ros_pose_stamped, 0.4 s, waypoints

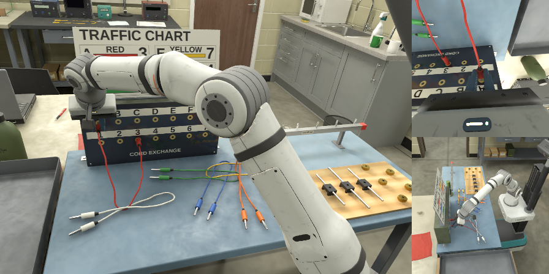R 677 373 1029, 46 -4 -88, 8 100 -1, 13. Base. Camera -108 362 1464, 79 -33 -52, -34 -94 8
pose: {position: {x: 0.6775, y: 0.3731, z: 1.0289}, orientation: {x: 0.036, y: 0.970, z: -0.014, w: 0.240}}
gripper: {position: 0.0130}
base: {forward: 0.0000, left: 0.0000, turn_left: 0.000}

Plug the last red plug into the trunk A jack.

pose: {position: {x: 0.6896, y: 0.3720, z: 1.0287}, orientation: {x: 0.035, y: 0.970, z: -0.013, w: 0.241}}
gripper: {position: 0.0000}
